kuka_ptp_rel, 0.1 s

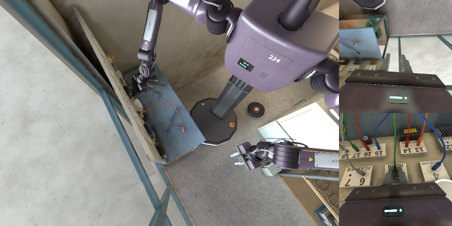R joints 71 92 -112 108 -16 -29 111, 447 -486 215, 55 -21 -81, 35 94 0, 15. L joints 62 66 -76 127 -70 -24 114, 407 196 284, 26 -14 -96, 48 88 0, 30. Torso joints 937. Base. Camera 620 -10 1125, -22 -23 -95, -63 77 -4

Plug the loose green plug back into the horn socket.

R: PTP_REL {A1 0.01, A2 -0.09, A3 0.01, A4 -0.10, A5 -0.05, A6 0.03, A7 0.05}
R: GRIP(22.3)
L: PTP_REL {A1 0.02, A2 -0.09, A3 0.00, A4 -0.11, A5 -0.03, A6 0.02, A7 -0.02}
